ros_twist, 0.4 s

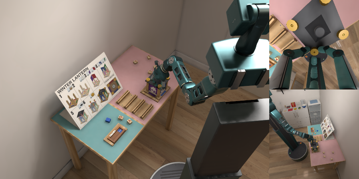R 499 141 141, 1 -1 -100, -32 -95 0, 28, tips 0 -23 152, 19 11 153, -19 11 152. Base. Camera -589 433 1469, 62 -8 -78, -10 -99 1

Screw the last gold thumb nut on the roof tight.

twist: {linear: {x: 0.002, y: 0.000, z: -0.006}, angular: {x: 0.00, y: 0.00, z: 1.93}}
gripper: {position: 0.031}
thumb: {thumb_x: 0.000, thumb_y: 0.000, thumb_z: 0.000}
index: {index_x: 0.000, index_y: 0.000, index_z: 0.000}
middle: {middle_x: 0.000, middle_y: 0.000, middle_z: 0.000}
cmd_vel: {linear: {x: 0.000, y: 0.000}, angular: {z: 0.000}}
